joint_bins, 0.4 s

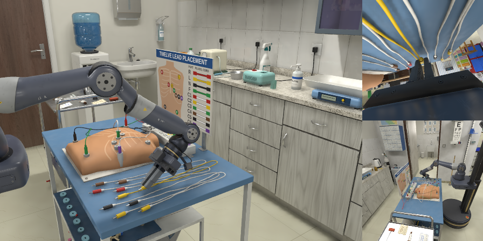R joints 14 90 33 -14 105 -15, 501 -164 32, -77 -4 -64, 5 -100 0, 10. Torso joints 577. Base. Camera 110 -986 563, 51 80 -32, 84 -54 -1

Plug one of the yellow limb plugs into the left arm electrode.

125 61 203 135 72 135 0 128 128 128 128
